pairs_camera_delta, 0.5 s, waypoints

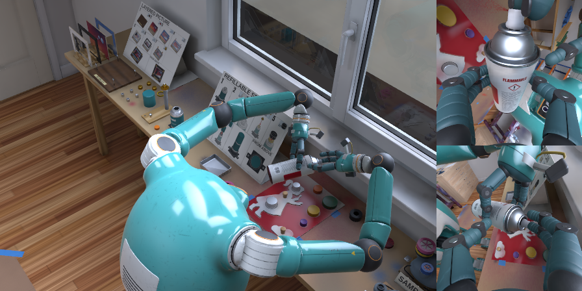R 339 55 1806, -71 -1 70, 67 -34 66, 61, tips 0 -39 145, 12 38 146, -12 40 147. L 273 71 1843, -10 99 -7, 0 -7 -100, 59, tips 0 38 145, 12 -37 147, -12 -38 147. Base. Camera 1562, -1 -74 -68

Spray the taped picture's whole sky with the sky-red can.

R: position x=+20 y=+1 z=+3 rotation rx=-2.6 ry=-0.9 rz=-1.4 grip=-15 thumb thumb_x=+0 thumb_y=+0 thumb_z=+0 index index_x=+0 index_y=+0 index_z=+0 middle middle_x=+0 middle_y=-27 middle_z=-5 | L: position x=+34 y=-1 z=+3 rotation rx=-2.0 ry=+0.5 rz=-2.2 grip=-15 thumb thumb_x=+0 thumb_y=-35 thumb_z=-11 index index_x=+0 index_y=+28 index_z=-7 middle middle_x=+0 middle_y=+30 middle_z=-7 | base forward=+0 left=+0 turn_left=+0.0
